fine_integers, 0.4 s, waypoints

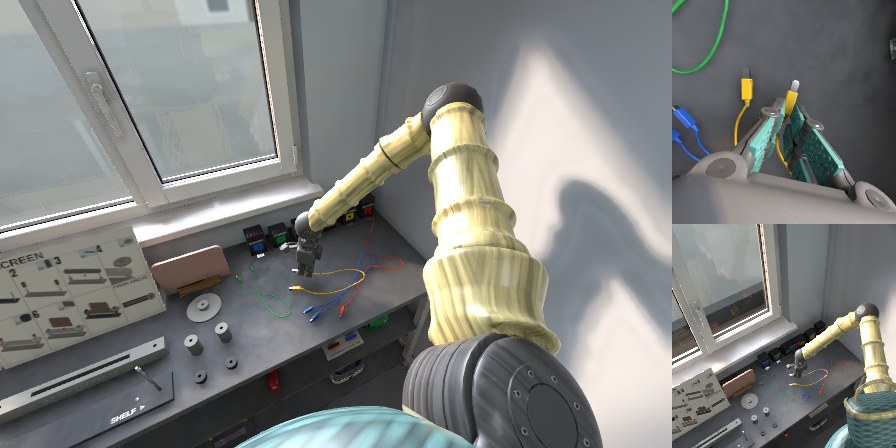R 659 -445 51, 14 3 -99, 57 -82 6, 11. Camera 109 -61 846, 54 -53 -66, -70 -72 0
65925,-44474,5100,29744,9383,2212,1082

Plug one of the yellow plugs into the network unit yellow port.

67064,-52685,8075,26844,5604,-362,33
